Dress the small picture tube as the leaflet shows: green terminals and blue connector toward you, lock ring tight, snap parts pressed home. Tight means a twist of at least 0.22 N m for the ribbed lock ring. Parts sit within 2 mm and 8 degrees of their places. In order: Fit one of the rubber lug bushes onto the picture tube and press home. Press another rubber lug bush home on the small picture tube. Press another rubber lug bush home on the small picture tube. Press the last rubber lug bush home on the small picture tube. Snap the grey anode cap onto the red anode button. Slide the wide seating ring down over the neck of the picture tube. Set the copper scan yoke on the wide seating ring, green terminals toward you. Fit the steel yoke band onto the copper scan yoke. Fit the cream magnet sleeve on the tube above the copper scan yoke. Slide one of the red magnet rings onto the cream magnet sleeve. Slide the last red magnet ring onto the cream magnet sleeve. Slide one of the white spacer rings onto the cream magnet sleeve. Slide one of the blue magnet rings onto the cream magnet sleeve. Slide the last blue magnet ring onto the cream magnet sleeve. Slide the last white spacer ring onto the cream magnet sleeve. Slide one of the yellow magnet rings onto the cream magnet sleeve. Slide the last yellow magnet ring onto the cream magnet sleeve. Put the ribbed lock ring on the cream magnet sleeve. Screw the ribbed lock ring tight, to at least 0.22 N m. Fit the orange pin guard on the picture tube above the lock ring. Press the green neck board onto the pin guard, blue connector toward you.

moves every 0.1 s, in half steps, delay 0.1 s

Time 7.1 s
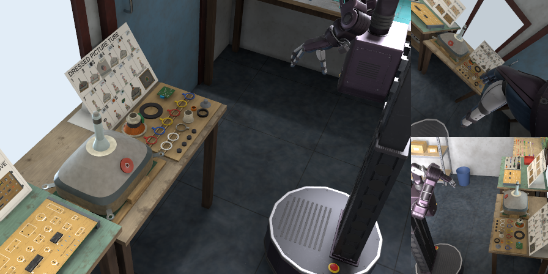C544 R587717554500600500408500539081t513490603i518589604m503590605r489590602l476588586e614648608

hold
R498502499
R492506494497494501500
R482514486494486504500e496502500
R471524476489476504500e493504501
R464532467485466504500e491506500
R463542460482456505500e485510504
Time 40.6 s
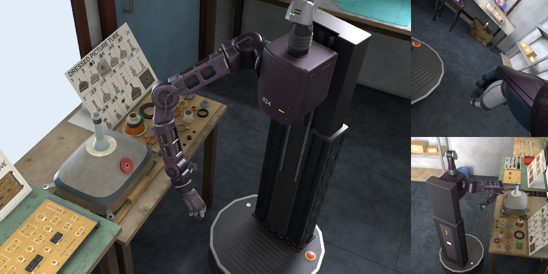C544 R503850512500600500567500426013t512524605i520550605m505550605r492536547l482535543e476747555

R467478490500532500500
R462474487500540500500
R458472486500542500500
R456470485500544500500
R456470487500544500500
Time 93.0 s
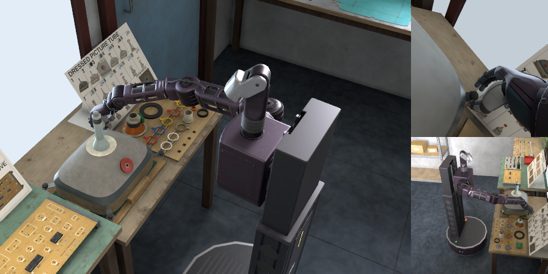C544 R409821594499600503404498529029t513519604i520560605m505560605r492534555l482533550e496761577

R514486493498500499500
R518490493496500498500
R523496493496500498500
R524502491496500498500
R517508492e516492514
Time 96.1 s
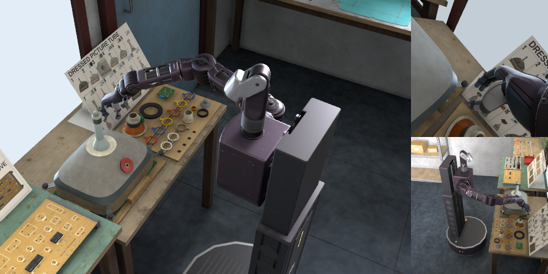C544 R423808598499600500404499527029t513519604i520560606m505561606r492534556l482533550e511748594

R608494561501488498500
R609500559499488497500
R607504559498488499500
R607506559498490499500
R607508560500490500500
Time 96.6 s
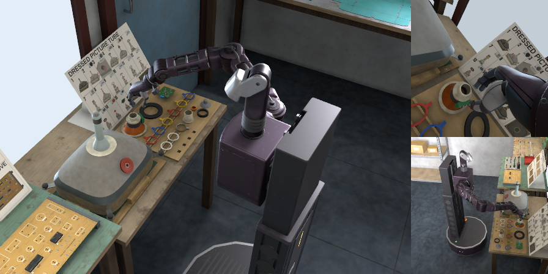C544 R451807614499600500401499517029t513519604i520560606m505561606r492534556l482533550e541747608

R608510561501490498500
R607514560501488498500
R607514560500488500500
R606518558498490499500
R606520558500490500500e572512495
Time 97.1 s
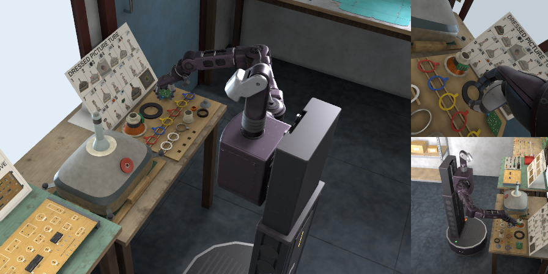C544 R474810627499600500400499509029t513519604i520560606m505561606r492534556l482533550e559750610

R603524559501490498500e560506494
R601528558501488498500
R597532556500490500500
R596538554500490500500
R583542545500490500500
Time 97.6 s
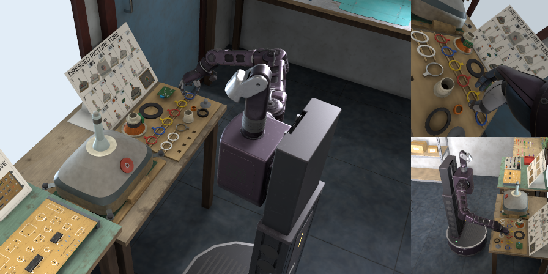C544 R498816642500600500400500501029t513519604i520560606m505561606r492534556l482533550e574753608

R565544536501492498500
R539542522
R521536512501498498500
R509522504
hold
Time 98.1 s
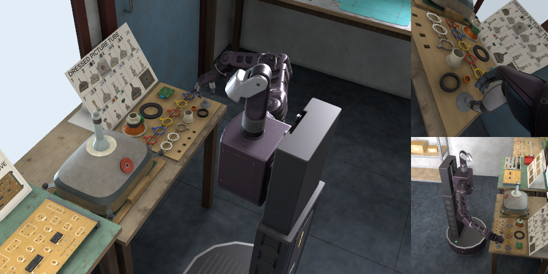C544 R512827650500600499400500495029t513519604i520560606m505561606r492534556l482533550e575758607

R501500498502500501500
R499500497
hold
hold
R498514499
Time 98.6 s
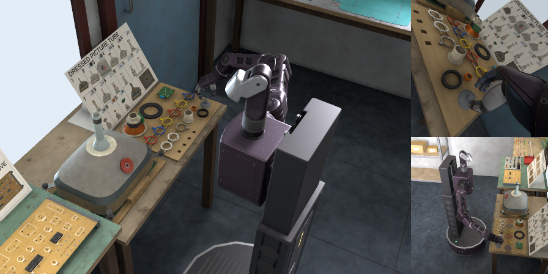C544 R513827650500600500400500495029t513519604i520560606m505561606r492534556l482533550e575758607

R498528499
R498534499
R499528497
R499518497501500498500
R499510497
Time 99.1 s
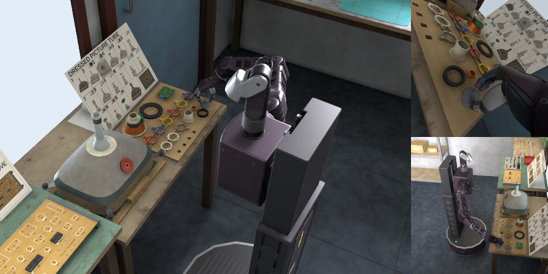C544 R512833650500600500400500495029t513519604i520560606m505561606r492534556l482533550e573761607

hold
hold
hold
Rt499504500i500494500m500494500
hold
Rt500504500i500494500m500494500
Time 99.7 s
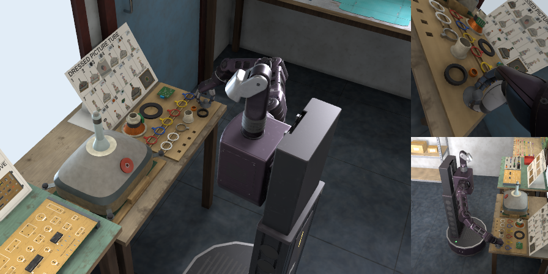C544 R512834650500600500400500495025t513520604i520558606m505558606r492534556l482533550e572761607

Rt500504500i500494500m500494500
Rt500504500i500494499m500499499
Rt500499500i500494500m500500499
Ri500494500
Rt500506499i500497499m500496499
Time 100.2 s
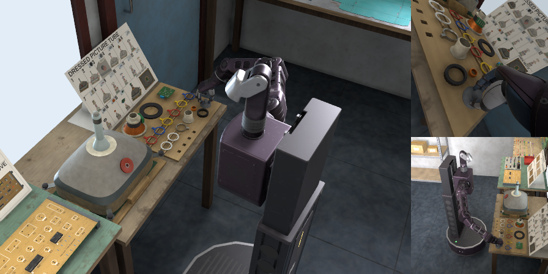C544 R512834650500600500400500495017t512523605i520551606m505554605r492534556l482533550e572761607

Rt501510498i499496498m500494499r500500498l500500498
hold
Ri499495498r500500497
Ri499496499m500497499l501500498
Rr500500498
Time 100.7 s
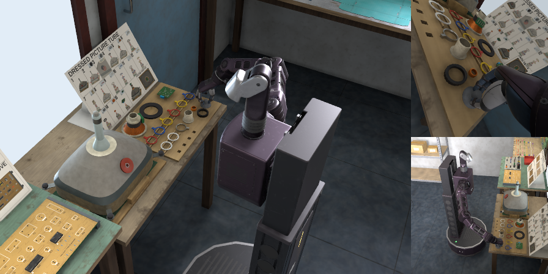C544 R512834650500600500400500495014t512524605i520549605m505551605r492534553l482533548e572761607

Rr500501498
R499500497
R499496497
R499490497l500501499
R501480498
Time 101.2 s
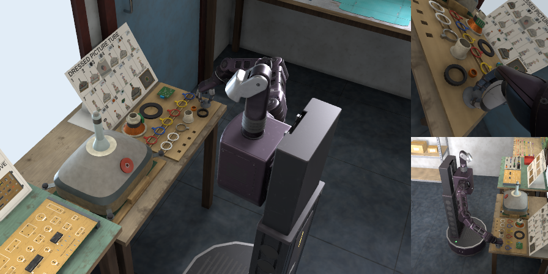C544 R512834650500600500400500495012t513525604i520549606m505550604r492535551l482533547e573761607

R498470495500498500500t501509498i500495498m500497500
R495458487501494498500t501510498i499494498r500500499
R487454470503488497500t501511497i499493498m500496499l500500499
R480452452509478495500t501512497i499492498m500495498r500500498
R473454433512470492500t501513496i499491497m500494497r500501498l500501498
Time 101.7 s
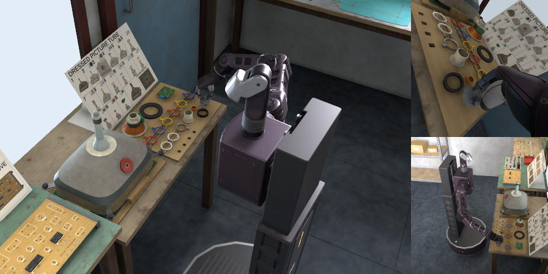C544 R511826647501600502401502490011t513526604i520549606m505550605r492535550l482534546e575757607

R468456420513464490500t501515495i498490496m499493497e513474499
R465460412515462491500
R462464409515462491500
R463468407517460492500t503516495r500501498l500500499
R463470407516462494500
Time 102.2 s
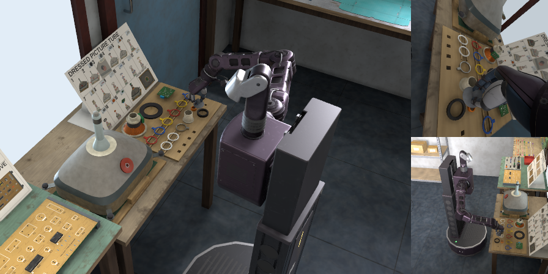C544 R503816628506599515408512462009t511526604i520548605m505549605r492536548l482535544e579752607

R463472407515460496500
R462474404515460496500
R461476406517460497500e467488510
R462476404517462497500e461486509
R463478405518462499500e455488508
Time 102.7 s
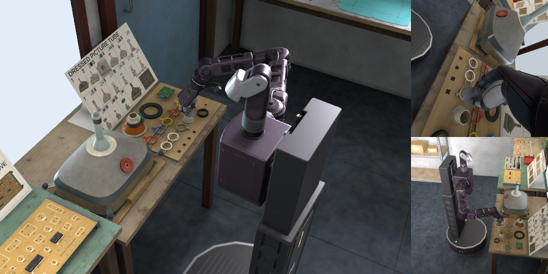C544 R494810607502595531425522437009t512527604i520548605m505549604r492537547l482535543e574750608

R463480407517462501500e451490507
R463480407517460501500
R462480404517460501500
R462482404516460503500
R461484406515462505500
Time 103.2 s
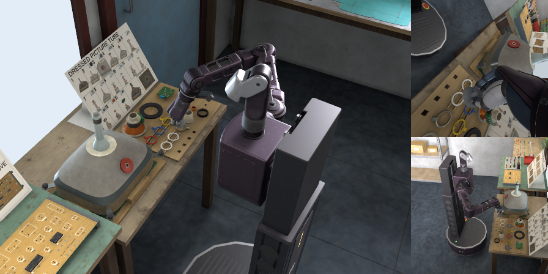C544 R484805583488589544451533420009t512527604i520548605m505549604r492537547l482535543e558747610

R462484409517462505500
R462484409517462505500e412482487
R460484408516460507500
R460486408515460506500
R460488408514460508500
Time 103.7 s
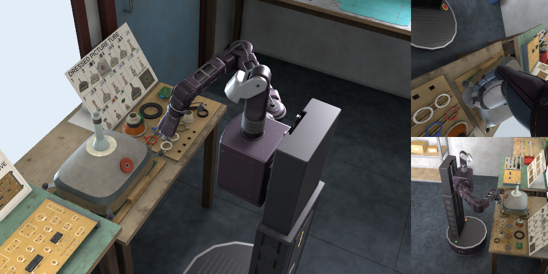C544 R475801564471582549473542413009t512527604i520548605m505549604r492537547l482535543e541744607

R460490408515462511500
R457490409514462513500
R457492411514460513500
R453494414512460512500
R452498415512462512500
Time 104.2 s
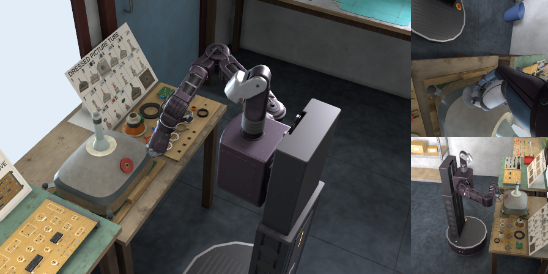C544 R463799540447572544500552415009t512527604i520548605m505549604r492537547l482535543e516742597

R450502425510464513500e436498452
R452506440508468512500e448498455
R457512459507476510500e464504469
R462516477504486506500
R474514490
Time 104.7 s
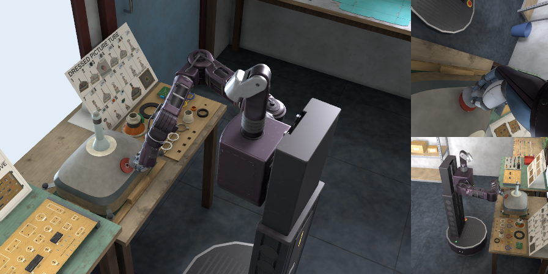C544 R452800528433565536514558420009t512527604i520548605m505549604r492537547l482535543e505742588

R486508496
hold
hold
hold
R500500500496494500500
R498502504491490500500
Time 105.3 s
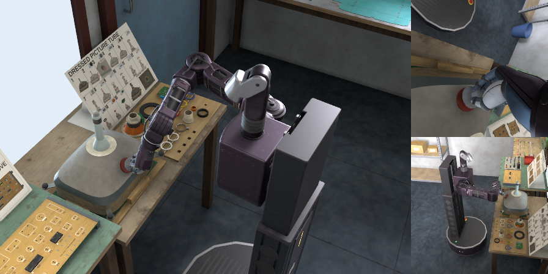C544 R449802527432564535514558420010t512526604i520549606m504549605r492537547l482535543e503744586

R493504506
R491506505
R490508502
R493508501
R493506501
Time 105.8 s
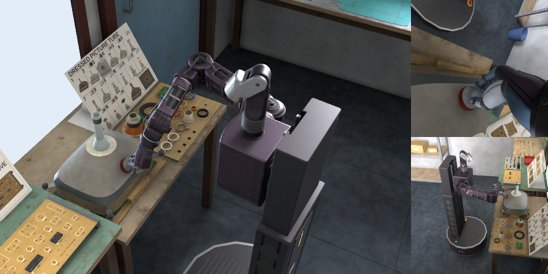C544 R448803528430566529518555418010t512526604i520549606m504549605r492537547l482535543e505745588

R493506501
R493508501
R492508503
R489510506
R486512507
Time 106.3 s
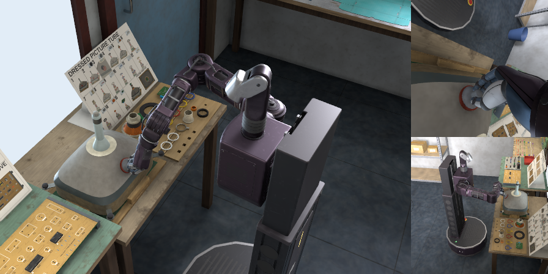C544 R447804529430565529518555418010t512526605i520549605m504549604r492537547l482535543e505747588

hold
hold
R494506504t502513496i498492497m500496499
R499500502t501504499i499497499m500499500
R500500500t500499500i500501500m500501500
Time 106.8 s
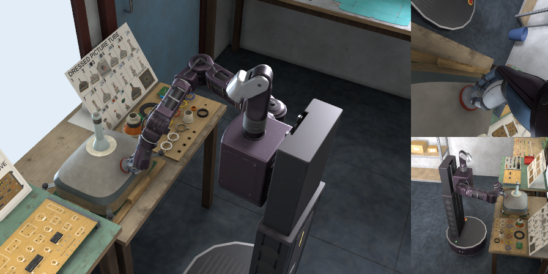C544 R447804529430565529518555418011t512525605i520549605m504549604r492537547l482535543e505747588

Rt500497500i500503500m500503500
R498498499t500495500i500505500m500506500
R501496498t500491500i500512500m500511501r500498503l500500501
R507490494t500493500i500510500m501510501r500499503l500498505
R517486490t500498500i500506500m501506501r500498506l500499504
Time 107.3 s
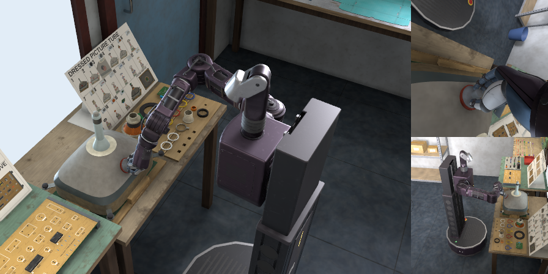C544 R447804529430566529518555419026t512519605i520557606m504557605r492535548l482535543e505746588

R524480486r500500504l500499502
R524480486i500499500l501500501
R516484489r500500502l501500501
hold
Rl500500501
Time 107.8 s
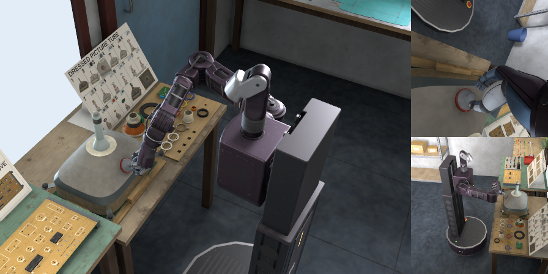C544 R451800527430565529518555419030t512518605i520560606m505560605r492535553l482533547e505744589

Rr500500501l500500501
Rr500500501l500500501
Rt500499500i500502500m500499500l500500501
Rt500493501i499509501m499493497
Rt500483501i496519501m499481482
Rt500476499i494524499m500477465r500499501l500500501
Rt501477497i495520497m501483465
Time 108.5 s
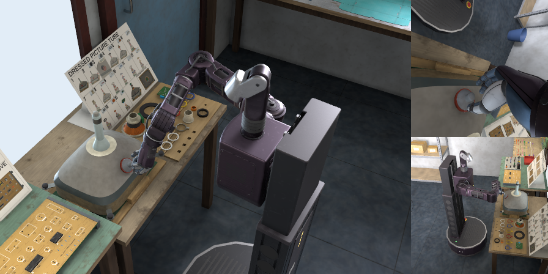C544 R451800527430566529518555419039t512508606i518573607m504547595r492534555l482533549e505744589

Ri496511497m501494477
Rm501500489
Rm500501495
Rt500499500
R503498499t500506501i500494500
R511490500t500513498i500488493
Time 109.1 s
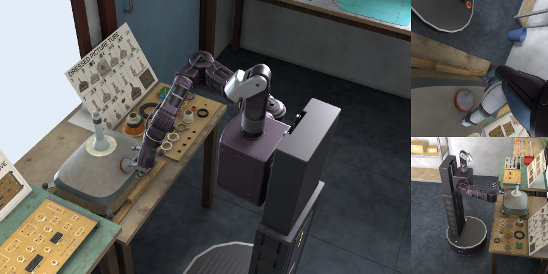C544 R451800527430566529518555419060t513489603i513587604m505537563r492534556l482533550e505744589

R518482504499504497500t500516491i500488492
R519478511498514495500t500515487i500488487
R516482523497524492500t499511489i500490491
R511486535497532492500t500511494i501489495
R508490545495536491500t500502500i500500499
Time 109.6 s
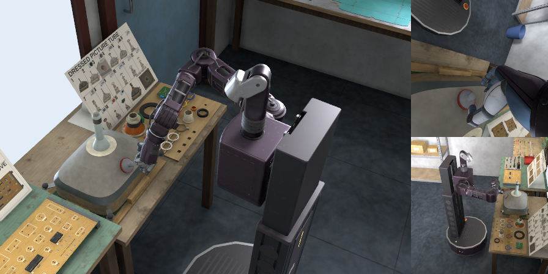C544 R455796530436568535511553416029t513510592i513567592m505537563r492534556l482533550e508741591

R504492550493540490500t500501500i500499500
R503494552493542490500t500500499i500498499
R501496553493542490500t500505498i501493498m500500498r500500498l500500499
R499498552492540492500t501508498i502491498m500500497r500500497l500500498
R496500553491540491500t501503500i500499501m500499500r499500500l501500500
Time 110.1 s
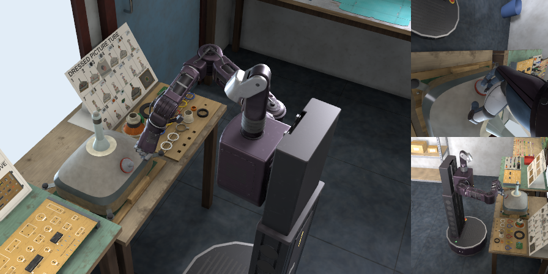C544 R456795542453574548489549414023t513514590i514563591m505537562r492534555l482533550e513741595

R497502556491542491500i500499500m500500501r500500501e522500514
R498504554490542493500t500497501i499503501m500500502r500500502e524498515
R496504553490540493500t500499500l500500501
R495504555489540495500
R495506555489540495500
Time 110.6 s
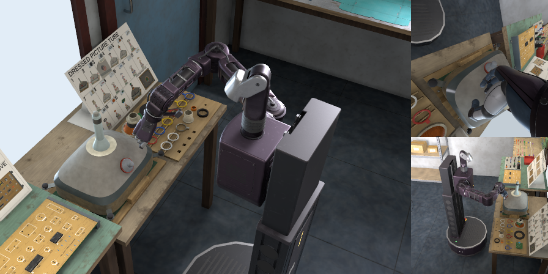C544 R456796555476581553463543418019t514517591i514560591m505537562r492534555l483533550e519741599

R495506555491542496500
R494506554490542498500
R494506554490542498500
R495508555487542499500
R495510555487540499500
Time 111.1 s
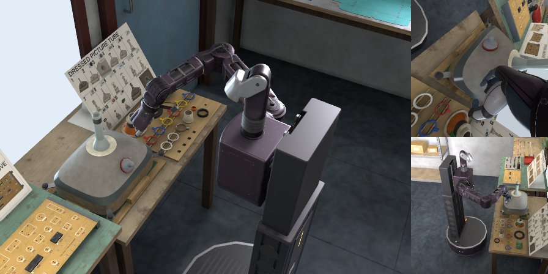C544 R455798570498587550436537433019t514517590i514561591m505537563r492534556l482533550e525744602

R495510555489540500500
R495510555489540500500
R495510557488542501500
R495512557488540503500
R495512555489540504500e513508506
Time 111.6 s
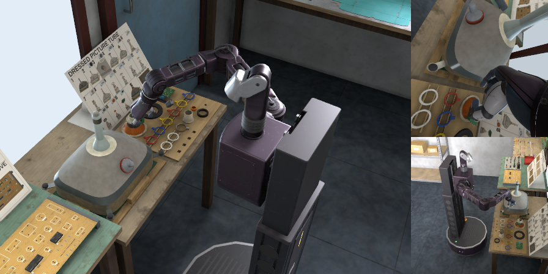C544 R455801582512591539418532452019t514517590i514561591m505537563r492534556l482533550e528746603

R495512555489540504500e513506506
R496512553489540504500e511508505
R497514556491540505500e513512506
R497514556490542507500e511512505
R497514556490542507500
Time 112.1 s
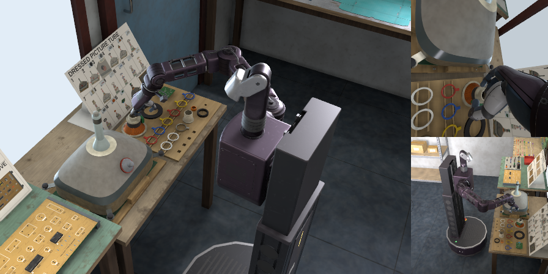C544 R454804596520595525406526479019t514517590i514561591m505537563r492534556l482533550e531748605

R495514555490542507500
R495516555492540508500
R496518553491540509500
R498518554493540510500
R498518554493542510500
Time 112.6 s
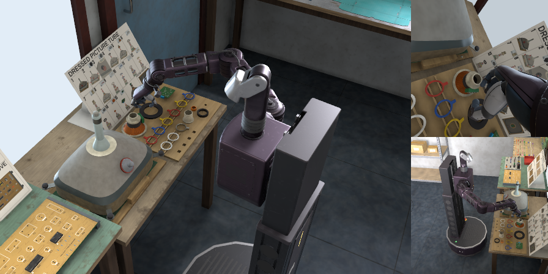C544 R453809610520598508403519513019t514517590i514561591m505537563r492534556l482533550e533753605

R498518554493542510500
R497520551493540510500
R498522549495540511500
R498522549497540512500
R500524550497542512500e495510498
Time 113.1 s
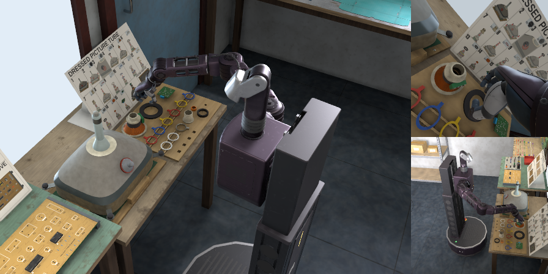C544 R452813622514599497410514541019t514517590i514561591m505537563r492534556l482533550e533756605

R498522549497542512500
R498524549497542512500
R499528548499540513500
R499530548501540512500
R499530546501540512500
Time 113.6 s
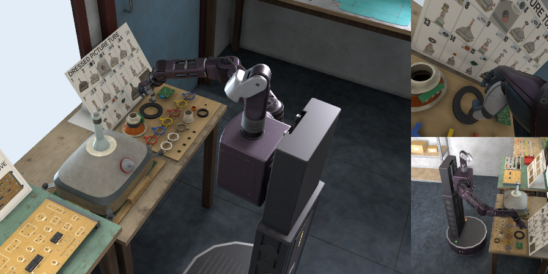C544 R451820634502600491428508569019t514517590i514561591m505537563r492534556l482533550e531759604

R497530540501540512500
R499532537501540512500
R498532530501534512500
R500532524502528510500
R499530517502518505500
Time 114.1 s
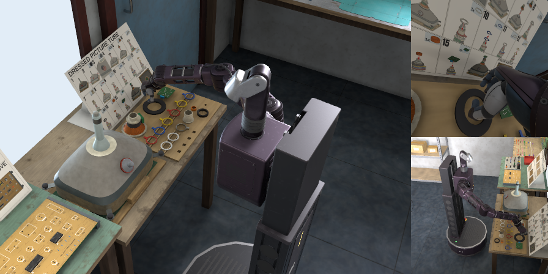C544 R450828644489599493455502589019t514517590i514561591m505537563r492534556l482533550e525766600

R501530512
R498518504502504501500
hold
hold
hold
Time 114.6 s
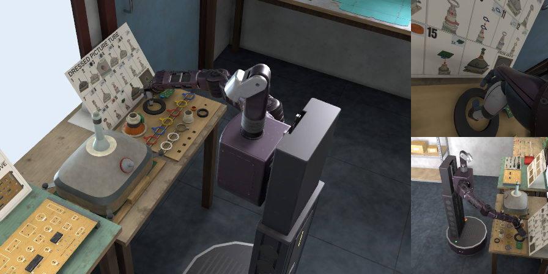C544 R450833647487599494461501592019t514517590i514561591m505537563r492534556l482533550e523769598

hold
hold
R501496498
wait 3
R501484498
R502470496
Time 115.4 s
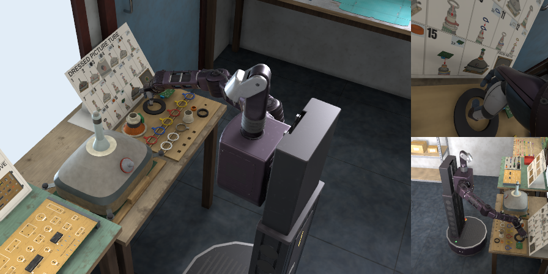C544 R450832647487599494461500592019t514517590i514561591m505537563r492534556l482533550e523768598

R502454496
R502446496
R501446498e512468512
R501458498e505472509
R501474498
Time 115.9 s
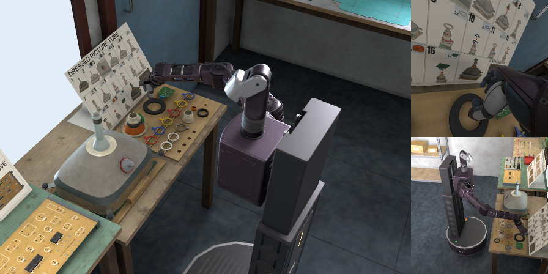C544 R450822647487599495461500592019t514517590i514561591m505537563r492534556l482533550e526764601

hold
hold
hold
B502502495
B508508482
B516515464
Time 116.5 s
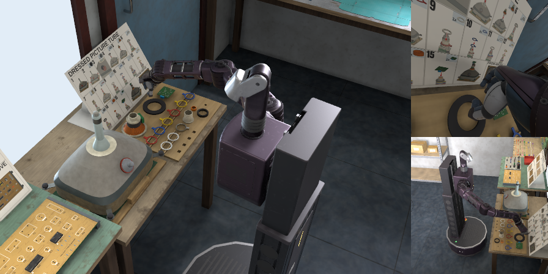C544 R451820647487599494462500592019t514517590i514561591m505537563r492534556l482533550e526761602

B523521448
B527525440
B527525439
B524522446
R503498499 B517516460
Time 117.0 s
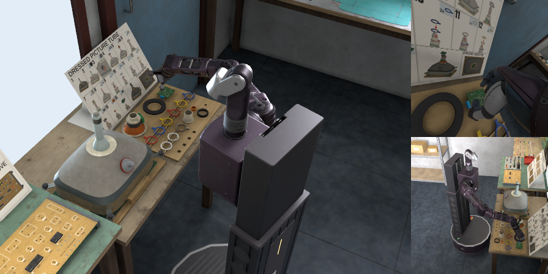C544 R465820660487599497479500598019t514517590i514561591m505537563r492534556l482533550e531761602

B509508479
hold
hold
hold
hold
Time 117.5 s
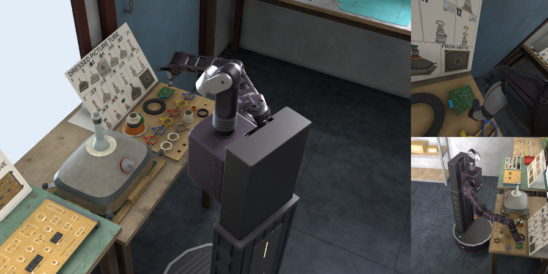C544 R472820665486599498486500599019t514517590i514561591m505537563r492534556l482533550e534761602

hold
hold
hold
R491500491
R480504485500498500500
R465510476500492500500
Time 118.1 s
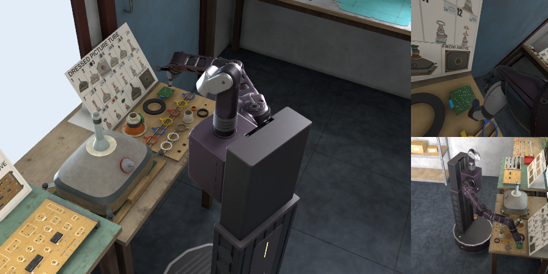C544 R471821664486599498486500599019t514517590i514561591m505537563r492534556l482533550e533761602

R456514472500484500500
R444520464500476500500
R438526462502472501500
R443532461502472501500
R455536469500476500500
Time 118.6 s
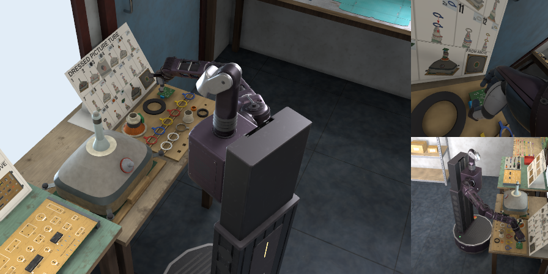C544 R460825658487599496472500596019t514517590i514561591m505537563r492534556l482533550e527764600

R470534480500484500500
R482532487500492500500
R492518492
hold
hold
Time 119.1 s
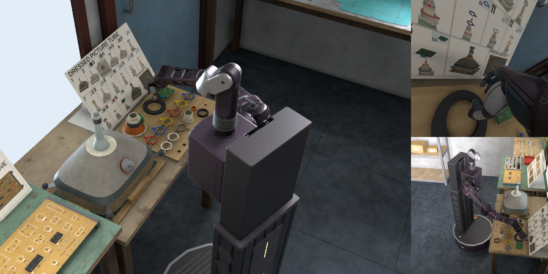C544 R453833654488599494461501592019t514517590i514561591m505537563r492534556l482533550e521769597

R501498498
hold
R501506498
R501522498
R499532497
R499530497
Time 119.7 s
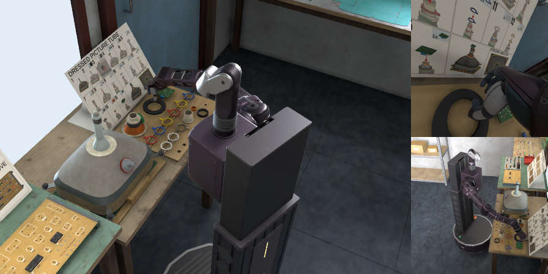C544 R453834654488599494461500592019t514517590i514561591m505537563r492534556l482533550e520770596

R499522497
R501512498
R501506498
R501502498
hold
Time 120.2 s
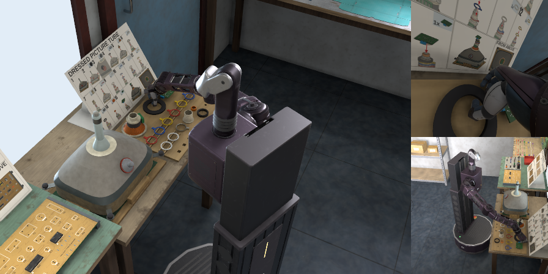C544 R453840654488599494461500592019t514517590i514561591m505537563r492534556l482533550e517774594

hold
hold
Ri500501500
Rt500505500i500496500
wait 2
Ri500496500
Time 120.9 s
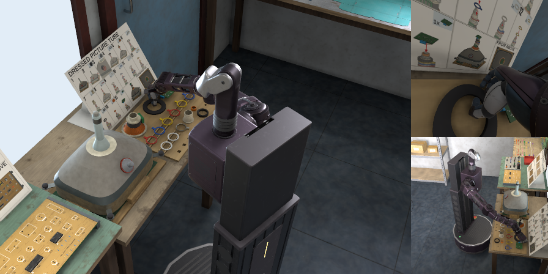C544 R453840654488599494461500592014t514521590i514558591m505537563r492534556l482533550e517774594

Rt500502500i500496500
Rt500498500i500496500
Rt500496500i501496500
Ri501496500
Ri501496501
